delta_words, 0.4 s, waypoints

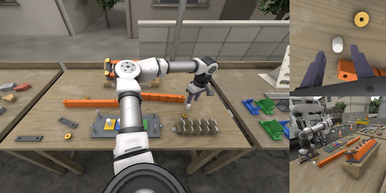R 278 485 453, -1 100 -1, -91 -1 -42, 42. Base. Head 0 45. Camera 573, 0 71 71, 100 0 0

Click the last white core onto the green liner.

R left 2 down 65 away 8 tipaway 0 B500500500
